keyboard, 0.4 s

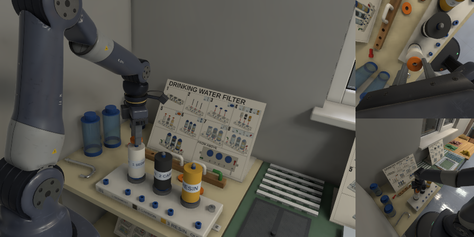R -105 492 820, 0 100 0, 35 0 -94, 39. Base. Camera 686, 3 45 89, 100 -6 0

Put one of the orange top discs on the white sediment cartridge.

> f16 x39
